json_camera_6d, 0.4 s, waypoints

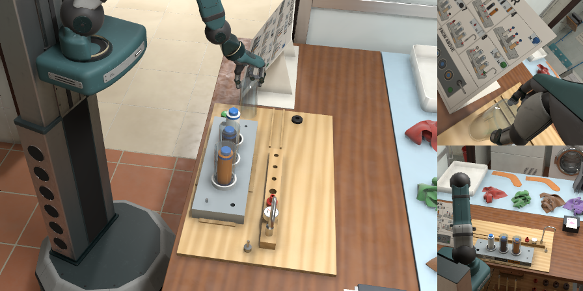R 101 -196 1682, -3 75 66, 98 -11 16, 35, tips 15 10 125, 15 77 125, 6 43 72. Base. Camera 1096, 3 -75 -66
{"arm": {"position": [0.101, -0.196, 1.682], "rotation": [-0.191, -0.655, 0.731, 0.981, -0.106, 0.160], "gripper": 0.035, "thumb": [0.015, 0.010, 0.125], "index": [0.015, 0.077, 0.125], "middle": [0.006, 0.043, 0.072]}, "base": [0.000, 0.000, 0.000]}

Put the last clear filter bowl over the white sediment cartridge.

{"arm": {"position": [0.100, -0.219, 1.653], "rotation": [-0.185, -0.655, 0.733, 0.982, -0.102, 0.157], "gripper": 0.020, "thumb": [0.016, 0.026, 0.123], "index": [0.017, 0.061, 0.122], "middle": [0.006, 0.043, 0.068]}, "base": [0.000, 0.000, 0.001]}
